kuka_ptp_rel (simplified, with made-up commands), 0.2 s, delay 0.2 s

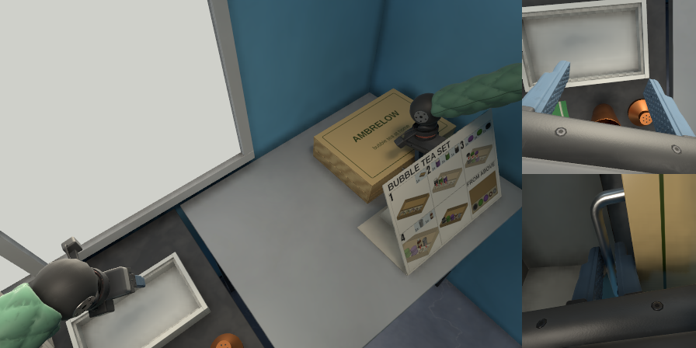R joints 81 46 -124 82 94 -61 -72, 732 -424 72, -23 -7 -97, 93 29 -24, 14. L joints 72 87 -100 131 51 -57 56, 546 460 283, 35 0 -94, -1 -100 0, 81. Torso joints 926. Base. Camera 198 187 955, 61 -11 -78, -30 -95 -10

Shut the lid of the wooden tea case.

R: PTP_REL {A1 1.24, A2 0.81, A3 0.40, A4 1.41, A5 -0.14, A6 -1.28, A7 0.42}
R: GRIP(14.6)
L: PTP_REL {A1 -0.02, A2 0.08, A3 -0.02, A4 0.06, A5 -0.05, A6 0.06, A7 0.01}
